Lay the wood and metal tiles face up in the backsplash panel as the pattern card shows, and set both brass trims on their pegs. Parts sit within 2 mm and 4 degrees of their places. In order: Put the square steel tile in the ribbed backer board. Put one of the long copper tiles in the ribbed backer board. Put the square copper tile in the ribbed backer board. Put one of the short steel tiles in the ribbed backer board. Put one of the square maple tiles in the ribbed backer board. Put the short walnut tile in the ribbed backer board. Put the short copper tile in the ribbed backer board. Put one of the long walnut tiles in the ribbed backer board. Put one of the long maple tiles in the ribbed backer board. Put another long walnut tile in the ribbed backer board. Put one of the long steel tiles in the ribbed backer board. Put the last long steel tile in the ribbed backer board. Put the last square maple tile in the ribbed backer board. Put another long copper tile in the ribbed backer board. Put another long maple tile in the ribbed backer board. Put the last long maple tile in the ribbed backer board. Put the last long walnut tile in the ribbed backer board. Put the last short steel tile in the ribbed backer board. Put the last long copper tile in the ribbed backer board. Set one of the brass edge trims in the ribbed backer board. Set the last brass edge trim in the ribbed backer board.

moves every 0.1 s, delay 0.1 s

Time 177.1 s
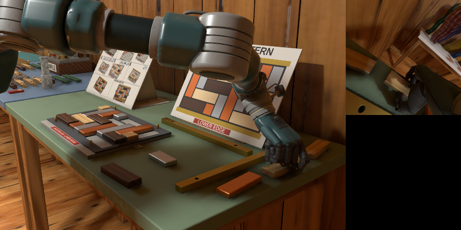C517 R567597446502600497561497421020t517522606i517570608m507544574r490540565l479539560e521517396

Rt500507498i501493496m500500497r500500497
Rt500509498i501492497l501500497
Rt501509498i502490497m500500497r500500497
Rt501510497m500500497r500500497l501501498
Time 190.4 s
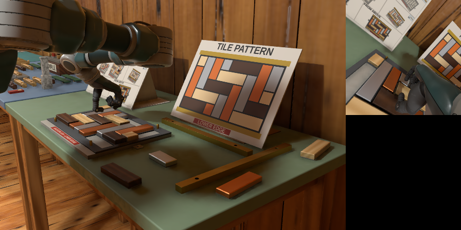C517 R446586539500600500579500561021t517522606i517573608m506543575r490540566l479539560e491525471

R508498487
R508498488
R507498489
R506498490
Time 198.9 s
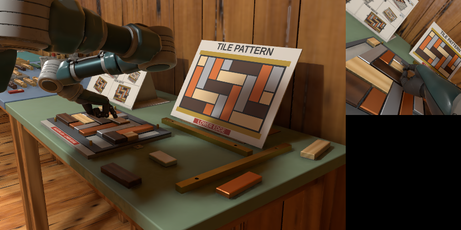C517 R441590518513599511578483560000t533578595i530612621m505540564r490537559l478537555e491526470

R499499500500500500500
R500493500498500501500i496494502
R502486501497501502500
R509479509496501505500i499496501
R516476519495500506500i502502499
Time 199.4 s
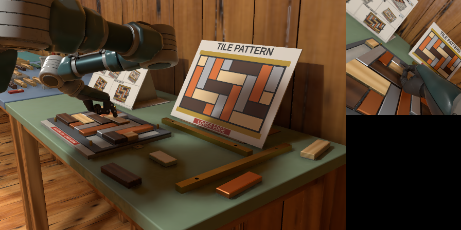C517 R443585520511599508579487560000t533578595i526606623m505540564r490537559l478537555e493523469

R521478525494500507500i503504499e515480491
R520482524494500507500e511483493
R515487519496501506500i501502499e508490494
R510491513498500504500e505494496
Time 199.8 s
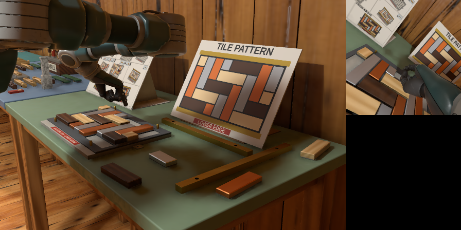C517 R450579528502600500579498561000t533578595i529610622m505540564r490537559l478537555e497518467

R505495506
R501498502500500500500
hold
hold
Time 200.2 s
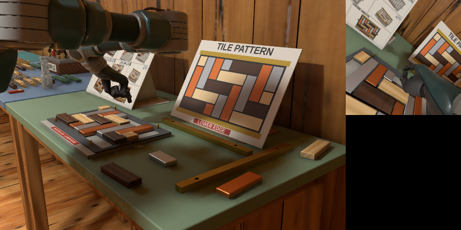C517 R452577531500600499579501561000t533578595i529610621m505540564r490537559l478537555e498516466

hold
Rt499493508i498499501m500500501
Rt497473523i494498502m500501503r500501501
R499499499t491439531i491497502m501501505r500501503l501500501
Rt486429522i490496502m501502508r500502506
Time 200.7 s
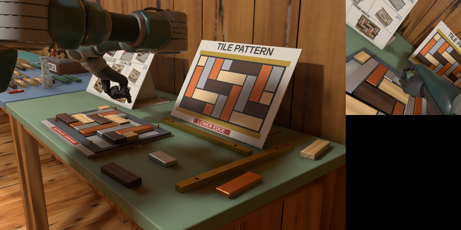C517 R452577531500600499579501561000t531562611i525609623m505541566r490538559l478537555e498516466

Rt486440506i493497501m501502507l501501504
Rt490463496i496498500m500502505
hold
Ri499500500r500501501
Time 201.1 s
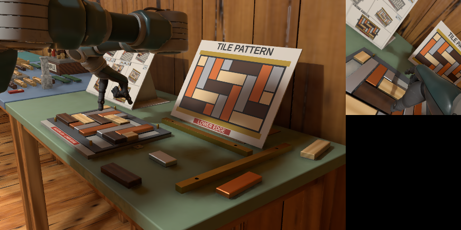C517 R452577531500600499579501561067t516492624i516604624m506543574r490539565l479538558e498516466

Rl500501501
R500500497t500504501i500495500
R504499492t500510501i500488501
R510498485t500512501i500488501
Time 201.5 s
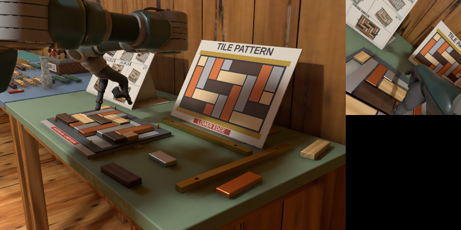C517 R452577530500600499579501561066t515490624i515600625m506543574r490540566l478539559e499516465

R516499477t500512499i500488492
R518502473t500511494i500488486
R517508474t500512487i501489483
R513512480500500499500t500511484i501490490e513502481
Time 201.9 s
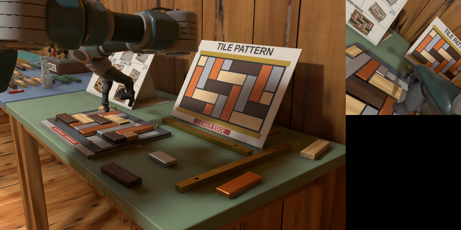C517 R459577521500600499579501561040t516507621i516581615m506543574r490540566l478539560e507516456

R507514489t500509488i501490496
R502512495t501511494i501490499
R500508499500500500500t501510498i501488500
R500504499t502511499i502488500
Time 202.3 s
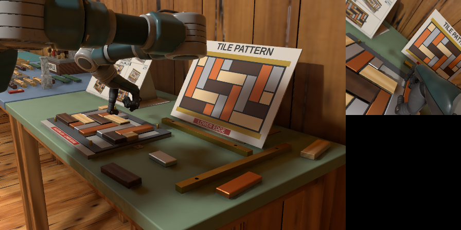C517 R462583517501600499579500561020t516521607i517569608m506543574r490540566l478539560e508518453

R499501500i501493500
Rt501505500i501495500
R498499500t500506500i500497500
Rt500507500
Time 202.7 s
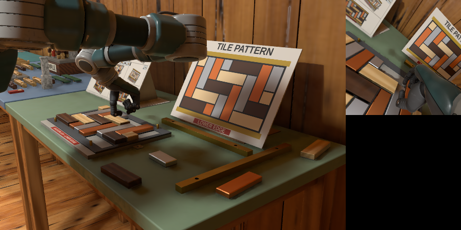C517 R463583517500600499579500561006t518530606i519559608m506543574r490540566l478539560e508518453

Rt500499499i501496498
Rt500499500i500499500
Rt500502500
hold
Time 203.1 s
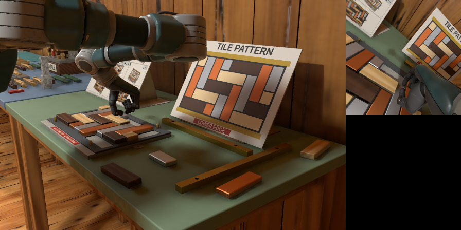C517 R462583517500600499579500561002t518533606i519556608m506543574r490540566l478539560e508518453

Rt500501499i500499499
Rt500503498i501496498m500500498r500500498l500500498
Rt500501500i500501500m500501500r500500501l501500500
Rm500500501r500500501
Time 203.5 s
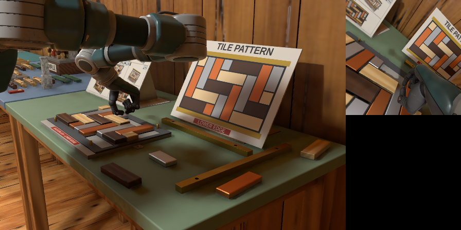C517 R462583517500600499579500561000t518536606i519555607m506543574r490540565l478539559e508518453

Rl500500501
hold
hold
R499506500
R499512500
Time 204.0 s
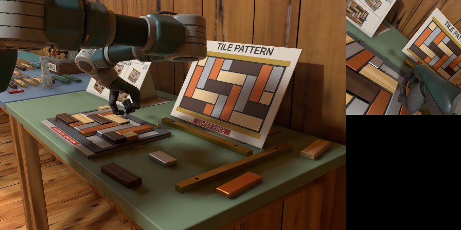C517 R462583517500600499579500561000t518537606i519557608m506543575r490540566l478539560e508519453

R499516499501499500500
R499515499
R499511499
R498508500
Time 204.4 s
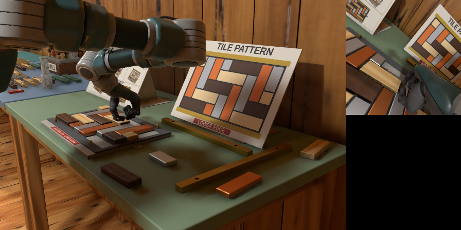C517 R463589517500600500579500561000t518537606i519557608m506543575r490540566l478539560e508522452

R498504500
R499502500
R499500500
R498500501
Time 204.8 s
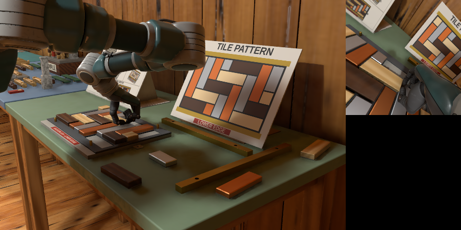C517 R462591517500600500579500562000t518537606i519557608m506543575r490540566l478539560e507523452

R497500502
R496499503e498496505
R497499502e498497504
R497499502
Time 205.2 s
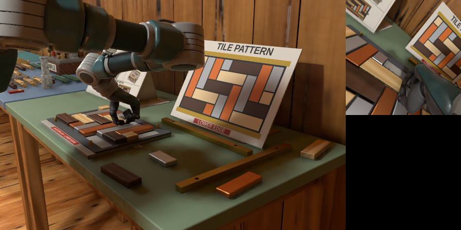C517 R462591518500600500579500562000t518537606i519557608m506543575r490540566l478539560e507522454

hold
hold
R499500499
R500500498
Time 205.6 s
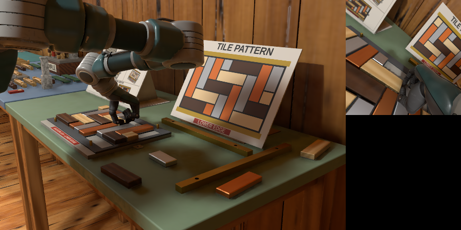C517 R462591518500600500579500561000t518537606i519557608m506543575r490540566l478539560e507522454

R501500496
R501500496
R501498496
R500495498
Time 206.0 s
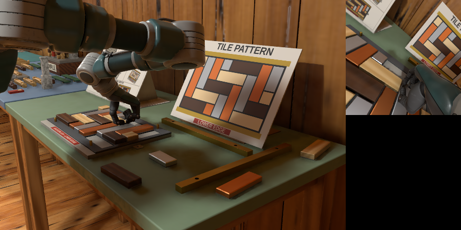C517 R462591517500600500579500562000t518537606i519557608m506543575r490540566l478539560e507522453

R500491499
R499489500
R499490500
R498491500
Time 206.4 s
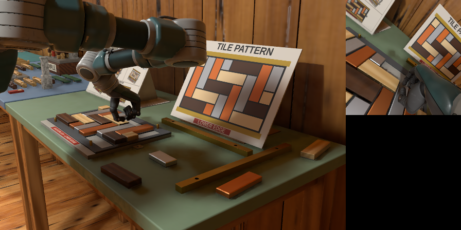C517 R463587517500600500579500562000t518537606i519557608m506543575r490540566l478539560e508520452

hold
hold
hold
R497499502t500497500i499503500
R495499504t500492501i499509500
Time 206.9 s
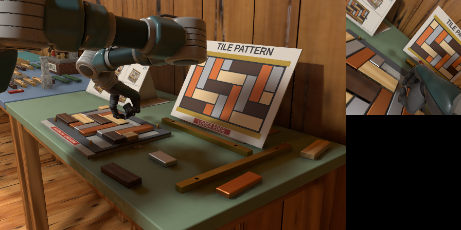C517 R463586517500600500579500562000t518537606i519557608m506543575r490540566l478539560e508520453

R492499507t499487501i498513500
R491499509t499490499i498512500
R490499512t499492500i499507500
R490498513e491498513
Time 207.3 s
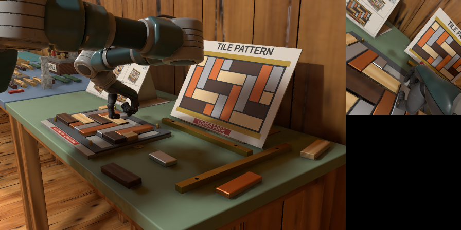C517 R460586520500600500579500562018t517524606i517571608m506543575r490540566l478539560e505521456

R489498513e490497514
R489498513t500499500
R489499512
R489498512
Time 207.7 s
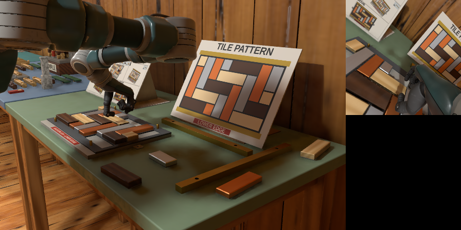C517 R456585526500600500579500562022t517521607i517573608m506543575r490540566l478539560e501520462

R490498511
R491499509
R494499506
R495499504
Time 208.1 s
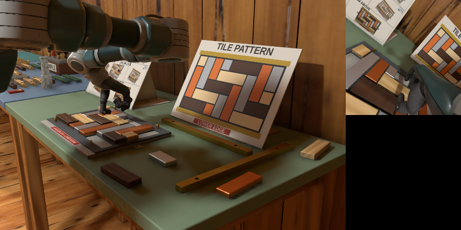C517 R452585530500600500579500562022t517521607i517573608m506543575r490540566l478539560e498521465

R497499503
hold
R498500500
hold
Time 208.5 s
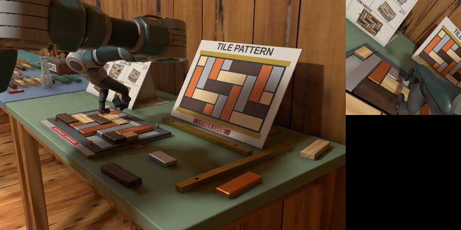C517 R452585531500600500579500562022t517521607i517573608m506543575r490540566l478539560e497521466

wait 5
R499495500
R499489500
R499484500
R499483499
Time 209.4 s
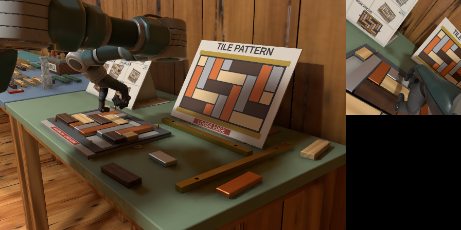C517 R452582531500600500579500562022t517521607i517573608m506543575r490540566l478539560e498519466

R499485499
R498489500e500491502
hold
R498498500
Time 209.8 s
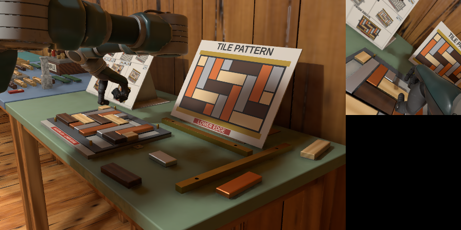C517 R452577531500600500579500561022t517521607i517573608m506543575r490540566l478539560e498516466

hold
hold
Rt500499501i500502501
Rt500490509i500513504m499505511r500499505l501500501
Rt501473514i501536506m498527534r498509529l501499514
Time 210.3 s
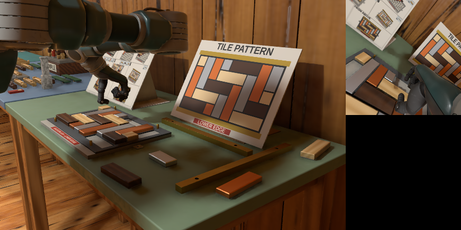C517 R452577531500600500579500562027t517519609i516577610m506544577r490540567l479539560e498516466

Rt500457507i503545502m498564538r496544547l497521541
Rt498454491i505540494m499577520r496580534l492563538
Rt497470487m500555500r498575510l489584507
Rt498486490i502510495m500525494r502542493l493563483
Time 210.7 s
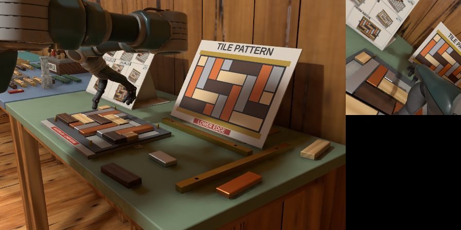C517 R452577531500600500579500562096t516471613i521626609m504620613r486611614l471597604e498516466

Rm500510495r502516493l498527481
Rt501498497r501509495l501507492
R501496498t500507506i500494505m500496505r500499503l503495506
R503490495t500512509i500488509m500489509r500491508l503491509
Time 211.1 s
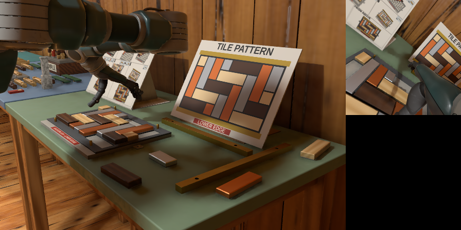C517 R452577531500600500579500562096t515465608i521629608m504628610r487628607l470623586e498516466

R512488488i500489509m500490509r500493506
R524492479500499500500t500501501i500498501m500500499r500496503l500498502
R535496470500498500500t500494497i500499501m500499501r500498501l499501499
R541498465t500497498i500498501m500498501e532493453
